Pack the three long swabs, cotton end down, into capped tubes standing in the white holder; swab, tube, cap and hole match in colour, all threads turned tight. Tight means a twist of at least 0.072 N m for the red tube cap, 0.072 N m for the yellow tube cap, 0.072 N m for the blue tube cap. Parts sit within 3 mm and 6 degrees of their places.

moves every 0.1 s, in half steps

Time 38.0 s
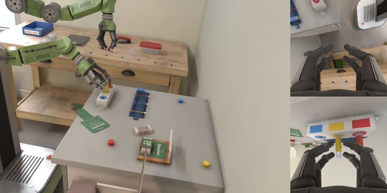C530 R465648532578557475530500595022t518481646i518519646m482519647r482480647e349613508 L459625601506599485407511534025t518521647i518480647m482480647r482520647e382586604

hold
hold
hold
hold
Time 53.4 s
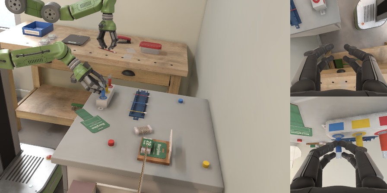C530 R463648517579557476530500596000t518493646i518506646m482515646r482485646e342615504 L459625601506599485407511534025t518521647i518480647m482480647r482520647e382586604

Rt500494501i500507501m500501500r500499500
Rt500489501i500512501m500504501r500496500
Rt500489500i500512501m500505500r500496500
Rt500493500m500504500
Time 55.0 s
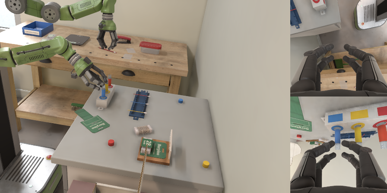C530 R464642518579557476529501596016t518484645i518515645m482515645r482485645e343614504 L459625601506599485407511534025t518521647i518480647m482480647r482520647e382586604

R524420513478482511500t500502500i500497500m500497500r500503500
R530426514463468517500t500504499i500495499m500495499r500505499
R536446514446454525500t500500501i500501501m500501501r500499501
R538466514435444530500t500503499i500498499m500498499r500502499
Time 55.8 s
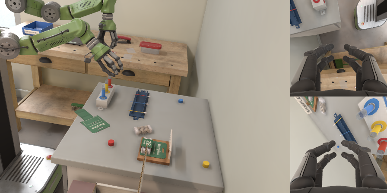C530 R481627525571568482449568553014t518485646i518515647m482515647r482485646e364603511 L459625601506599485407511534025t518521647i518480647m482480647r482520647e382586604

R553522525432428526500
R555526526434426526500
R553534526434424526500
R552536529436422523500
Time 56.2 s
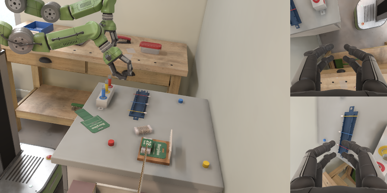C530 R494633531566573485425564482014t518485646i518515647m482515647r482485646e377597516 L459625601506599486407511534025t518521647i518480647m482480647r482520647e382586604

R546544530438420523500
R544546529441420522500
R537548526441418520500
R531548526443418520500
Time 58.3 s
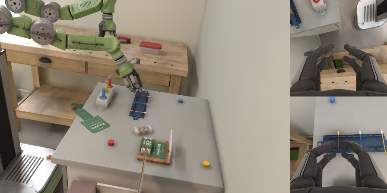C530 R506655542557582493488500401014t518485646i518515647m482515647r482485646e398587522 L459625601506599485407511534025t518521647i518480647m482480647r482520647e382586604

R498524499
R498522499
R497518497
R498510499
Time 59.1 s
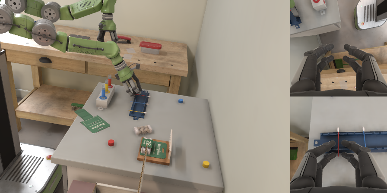C530 R506660542557582493488500401014t518485646i518515647m482515647r482485646e399588523 L459625601506599485407511534025t518521647i518480647m482480647r482520647e382586604

Rt500502500i500497500m500497500r500502500
Rt500504500i500494500m500494500r500505500
Rt500504500
Rt500504500i500494499m500494499r500505500
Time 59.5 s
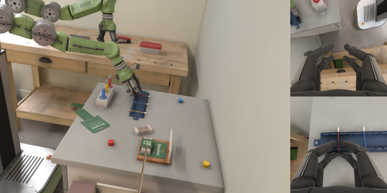C530 R506661542557582493488500401006t518489646i518510647m482510647r482489646e399588523 L459625601506599485407511534025t518521647i518480647m482480647r482520647e382586604

Rt500504500i500494499m500494499r500505500
Rt500504500i500495500m500495500r500505500
Rt500504500m500501500r500501500
Ri500499500m500499499r500502499
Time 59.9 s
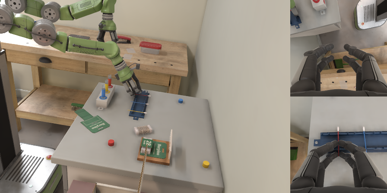C530 R506661542557582493488500401000t518492647i518506647m482508647r482491647e399588523 L459625601506599485407511534025t518521647i518480647m482480647r482520647e382586604

Rt500500499i500499499m500497499r500503499
Rt500500499r500503499
Rm500497499
hold
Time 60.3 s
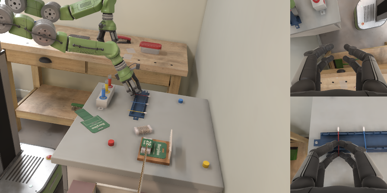C530 R506661542557582493488500401000t518492646i518506647m482508647r482492647e399588523 L459625601506599485407511534025t518521647i518480647m482480647r482520647e382586604

R498496499
R495486497502502500500
R491472498506508499500
R487456497512520497500
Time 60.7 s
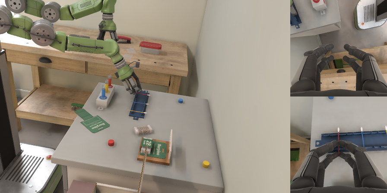C530 R505657542557582493484503401000t518492646i518506647m482508647r482492647e398588522 L459625601506599485407511534025t518521647i518480647m482480647r482520647e382586604

R480442494519532493500
R473436492530546489500
R467438491538558487500
R461440493543566484500
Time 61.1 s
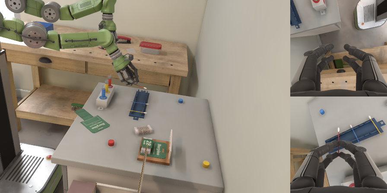C530 R500644540561579491452527417000t518492646i518506647m482508647r482492647e390591520 L459625601506599485407511534025t518521647i518480647m482480647r482520647e382586604

R457444494545568483500
R454450496547568483500
R454454496549568480500
R451458499551566480500
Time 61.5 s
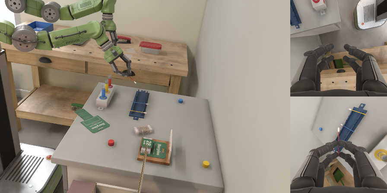C530 R490633539566574486427558464000t518492646i518506647m482508647r482492647e379596519 L459625601506599485407511534025t518521647i518480647m482480647r482520647e382586604

R449460502551564480500
R449464502552564477500
R451466503552564477500
R452472507554562477500
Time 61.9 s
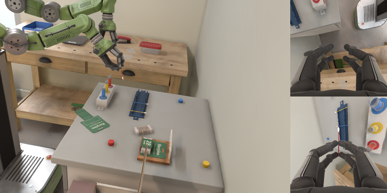C530 R480625540570569482435572523000t518492646i518506647m482508647r482492647e370600517 L459625601506599485407511534025t518521647i518480647m482480647r482520647e382586604

R455476509556560477500
R457480510556558477500
R462482511556556477500
R466488512558556476500
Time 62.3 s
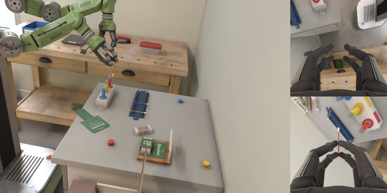C530 R472621543574564480468560573000t518492646i518506647m482508647r482492647e363604516 L459625601506599485407511534025t518521647i518480647m482480647r482520647e382586604

R470490511560556474500
R474494512560554474500
R480496513560552476500
R486498511554546477500
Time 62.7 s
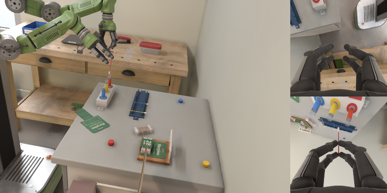C530 R467620545577560477510524597000t518492646i518506647m482508647r482492647e360607516 L459625601506599485407511534025t518521647i518480647m482480647r482520647e382586604

R490500511547538481500
R493502506534526486500
R495502503521516491500
R496502501511508495500
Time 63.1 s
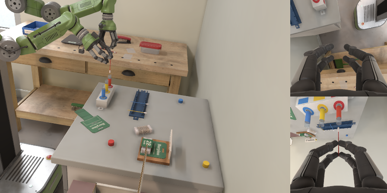C530 R466621547578557476529501596000t518492646i518506647m482508647r482492647e359609517 L459625601506599485407511534025t518521647i518480647m482480647r482520647e382586604

Re500488500
hold
R498498499500500500500
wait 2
R498500499
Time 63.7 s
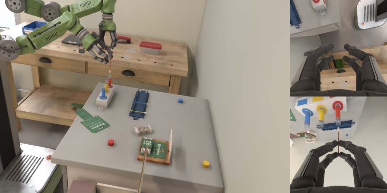C530 R466621547578558476529500596000t518492646i518506647m482508647r482492647e359608517 L459625601506599485407511534025t518521647i518480647m482480647r482520647e382586604

R498502499
R498508500
R498514500500502498500
R498522500
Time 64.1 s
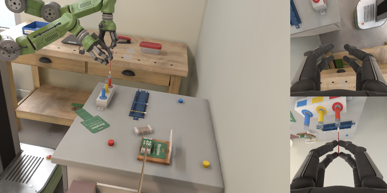C530 R466622547578557476529500596000t518492646i518506647m482508647r482492647e359608517 L459625601506599485407511534025t518521647i518480647m482480647r482520647e382586604

R498528499
R498536499
R498542499
R498544499500500502500
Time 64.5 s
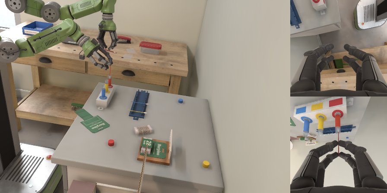C530 R467629547578557475530500595000t518492646i518506647m482508647r482492647e358610516 L459625601506599485407511534025t518521647i518480647m482480647r482520647e382586604

R498548499
R498546499
R498540499
R498528499
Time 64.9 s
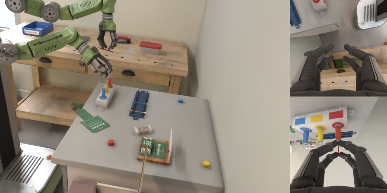C530 R467640547578558475530500595000t518492646i518506647m482508647r482492647e357612515 L459625601506599485407511534025t518521647i518480647m482480647r482520647e382586604

R498518499
hold
hold
R498498499
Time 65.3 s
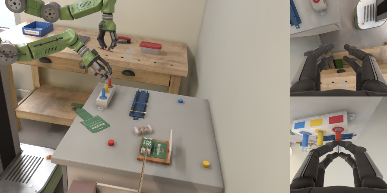C530 R467643547578558475530500595000t518492646i518506647m482508647r482492647e357612515 L459625601506599485407511534025t518521647i518480647m482480647r482520647e382586604

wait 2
Rt500499500i500501499m500499499r500501499
Rt500497500i500504500m500502499r500498499
Rt500496500i500506500m500504499r500496499
Rm500505500r500496500
hold
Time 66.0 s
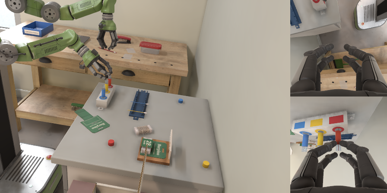C530 R467643547578558475530500595007t518488646i518511646m482511646r482489646e357612515 L459625601506599485407511534025t518521647i518480647m482480647r482520647e382586604

hold
Rm500500501
hold
hold
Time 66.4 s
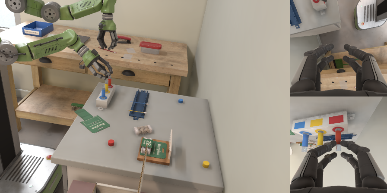C530 R467643547578558475530500595009t518488646i518512646m482513647r482488647e357612515 L459625601506599485407511534025t518521647i518480647m482480647r482520647e382586604

R499486496t500497500i500503500m500502499r500497500
R501472494500498502500
R506456482495494503500t500498500r500498500
R512444471483488508500
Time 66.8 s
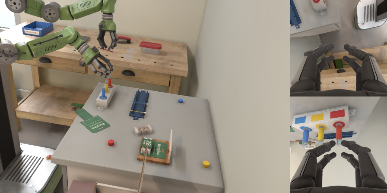C530 R467637546578558476528502596014t518485646i518515646m482514646r482485647e357611515 L459625601506599485407511534025t518521647i518480647m482480647r482520647e382586604

R519442457469476516500
R523454447455462525500
R527472440443450530500
R529486438434442534500
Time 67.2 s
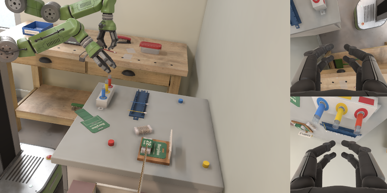C530 R472628535574564477500534594014t518485646i518515646m482515646r482485647e360608514 L459625601506599485407511534025t518521647i518480647m482480647r482520647e382586604

R532498437432436534500
R535506438434434534500
R536514436436430534500
R539518437438428533500
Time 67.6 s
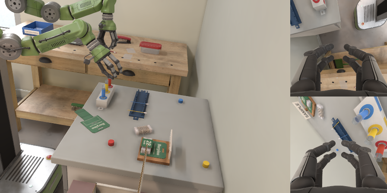C530 R480630522567571479448565556014t518485646i518515646m482515646r482485647e366604512 L459625601506599485407511534025t518521647i518480647m482480647r482520647e382586604

R541524439437426531500
R544528444441424528500
R543534449442422526500
R540536454444420523500
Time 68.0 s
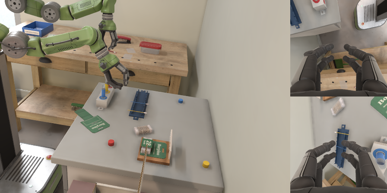C530 R489635511562577482422563498014t518485646i518515646m482515646r482485647e375600509 L459625601506599485407511534025t518521647i518480647m482480647r482520647e382586604

R537538458445418521500
R535538465445418519500
R529540475446416517500
R523538484448418516500
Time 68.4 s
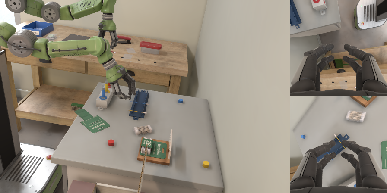C530 R498645502558580488441532425014t518485646i518515646m482515646r482485647e384596506 L459625601506599485407511534025t518521647i518480647m482480647r482520647e382586604

R517534492454424513500
R512526497461436509500
R504516499474454504500
R498508500484472502500
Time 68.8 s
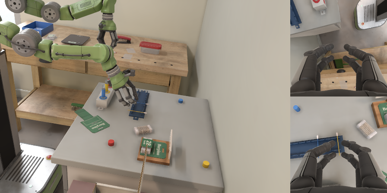C530 R501651501557582492478505403014t518485646i518515646m482515646r482485647e388595505 L459625601506599485407511534025t518521647i518480647m482480647r482520647e382586604

R496504501
R498502500498496500500
R498500500500498500500
hold
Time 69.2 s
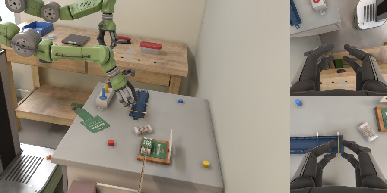C530 R501652502557582493487500401014t518485646i518515646m482515646r482485647e388595505 L459625601506599485407511534025t518521647i518480647m482480647r482520647e382586604

hold
R498500500
R498504500
R498512500500498500500
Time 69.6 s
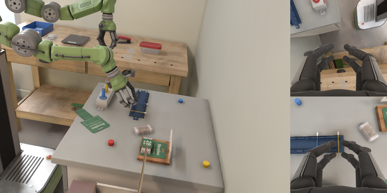C530 R501653502557582493488500401014t518485646i518515646m482515646r482485647e388595505 L459625601506599485407511534025t518521647i518480647m482480647r482520647e382586604

R500518500
R500522500
R500524500
R498522500
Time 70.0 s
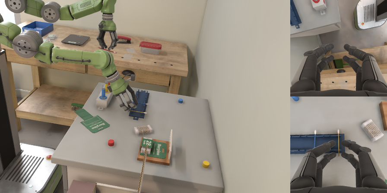C530 R502658502557582493488500401014t518485646i518515646m482515646r482485647e389596505 L459625601506599485407511534025t518521647i518480647m482480647r482520647e382586604

R498518500
R498510500
R498506500
hold
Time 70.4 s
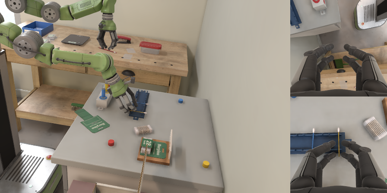C530 R502660502557582493488500401014t518485646i518515646m482515646r482485647e389597505 L459625601506599485407511534025t518521647i518480647m482480647r482520647e382586604

R498500499
Rt500502500i500498500m500499500r500503500
Rt500504500i500495500m500496500r500505500
Rt500504500
Rt500504500i500495500m500496500r500505500
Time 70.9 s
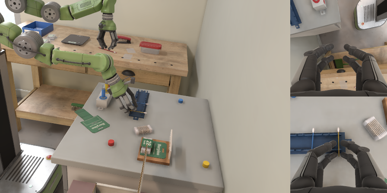C530 R502661502557582493488500401007t518488646i518512647m482512646r482489647e389597505 L459625601506599485407511534025t518521647i518480647m482480647r482520647e382586604

Rt500504500i500495500m500496500r500505500
Rt500504500i500495500m500496500r500505500
Rt500504500i500495500m500496500r500505500
Rt500501500i500499500m500499500r500502499
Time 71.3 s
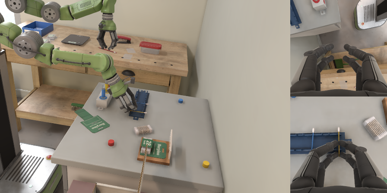C530 R502661502557582493488500401000t518493647i518507647m482509647r482493647e389597505 L459625601506599485407511534025t518521647i518480647m482480647r482520647e382586604

Ri500499499m500499499
hold
Rr500502499
hold
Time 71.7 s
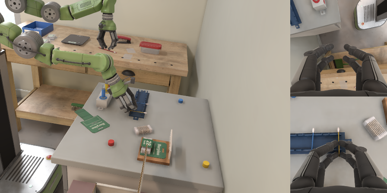C530 R502661502557582493488500401000t518492647i518507646m482509646r482493647e389597505 L459625601506599485407511534025t518521647i518480647m482480647r482520647e382586604

hold
R496486501
R493472504504506499500
R487456505512518497500
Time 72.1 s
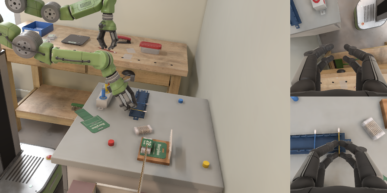C530 R501657502557582493485502401000t518492647i518507646m482509646r482493647e388597505 L459625601506599485407511534025t518521647i518480647m482480647r482520647e382586604

R483442506519532495500
R476436510529548491500
R470436513538560489500
R464442515544568488500
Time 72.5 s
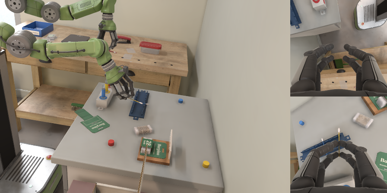C530 R496644505560580490451527417000t518492647i518507646m482509646r482493647e382597506 L459625601506599485407511534025t518521647i518480647m482480647r482520647e382586604

R461446517546570485500
R458450522545568483500
R456452525547568483500
R453456529549568480500
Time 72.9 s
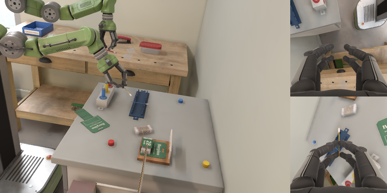C530 R487633509564576486425556464000t518492647i518507646m482509646r482493647e373600508 L459625601506599485407511534025t518521647i518480647m482480647r482520647e382586604

R452460532549566480500
R452464532551564480500
R454468533552564477500
R455474535552562477500
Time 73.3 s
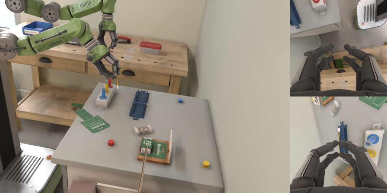C530 R477625517568571482433570524000t518492647i518507646m482509646r482493647e364603509 L459625601506599485407511534025t518521647i518480647m482480647r482520647e382586604

R457476535552560476500
R461480534554560475500
R465484533556558475500
R468486532558558474500
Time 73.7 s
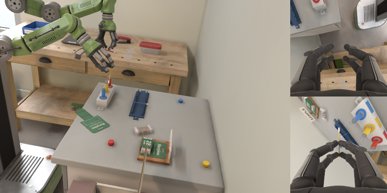C530 R470622523572566479462563568000t518492647i518507646m482509646r482493647e357606510 L459625601506599485407511534025t518521647i518480647m482480647r482520647e382586604

R472490531559556472500
R476494530559554472500
R482498527560552474500
R487500522556546475500
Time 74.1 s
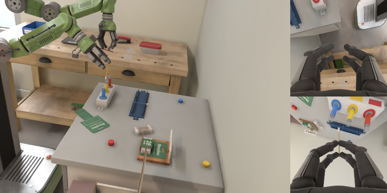C530 R465620530576560477510524597000t518492647i518507646m482509646r482493647e354609510 L459625601506599485407511534025t518521647i518480647m482480647r482520647e382586604

R492500516548540476500
R494502512533528484500
R496502507521516491500
R497500503509508496500
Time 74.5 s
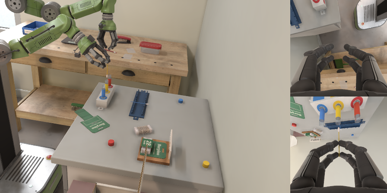C530 R465621533578557476529501596000t518492647i518507646m482509646r482493647e353611510 L459625601506599485407511534025t518521647i518480647m482480647r482520647e382586604

hold
R498500499502500500500
hold
hold
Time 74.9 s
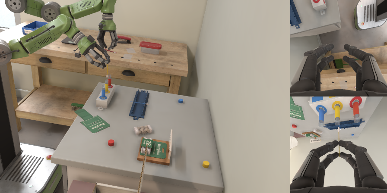C530 R465621533578557476530500595000t518492647i518507646m482509646r482493647e353611510 L459625601506599485407511534025t518521647i518480647m482480647r482520647e382586604

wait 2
R498500499
R498502499
R497508497
R497514497
